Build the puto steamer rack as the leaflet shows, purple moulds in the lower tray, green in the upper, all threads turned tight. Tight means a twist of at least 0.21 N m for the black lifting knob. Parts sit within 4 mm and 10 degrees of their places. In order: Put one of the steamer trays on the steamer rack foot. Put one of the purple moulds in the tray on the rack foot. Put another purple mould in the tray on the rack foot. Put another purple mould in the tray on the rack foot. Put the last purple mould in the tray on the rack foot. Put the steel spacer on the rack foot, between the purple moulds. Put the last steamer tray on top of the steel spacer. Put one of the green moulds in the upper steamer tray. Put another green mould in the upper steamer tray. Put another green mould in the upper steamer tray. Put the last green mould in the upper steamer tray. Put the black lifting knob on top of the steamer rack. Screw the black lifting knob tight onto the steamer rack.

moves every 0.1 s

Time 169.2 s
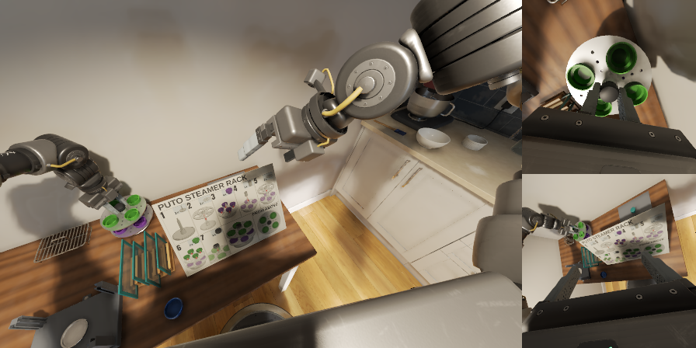C546 R501561323444577529580542543110e596506327 L360649346501600500527500596031e364551291

hold
L500503500500502500500
L500501500500502500511
hold
hold
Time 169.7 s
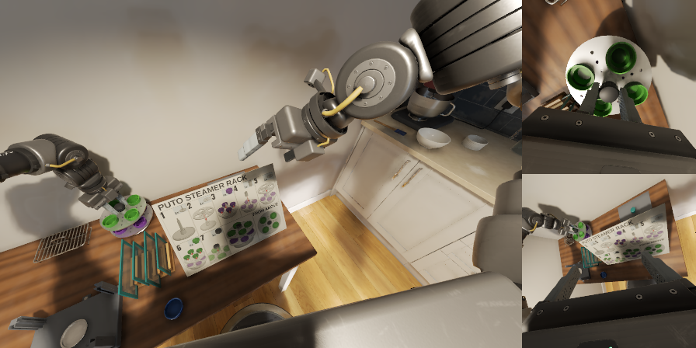C546 R501561323444577529580542542110e597506326 L361649345501600500528500596042e364551290

hold
L500498500
L500493500
L500487499
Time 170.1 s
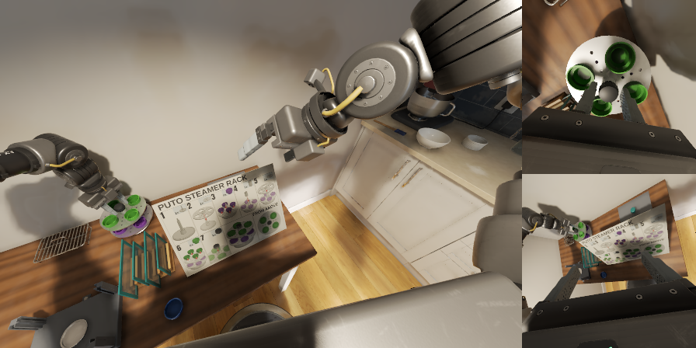C546 R501561323444577529580542542110e597506326 L361648345501600500529500596042e364550290

L500479498
L499473495500500500528
L498471486
L498472478
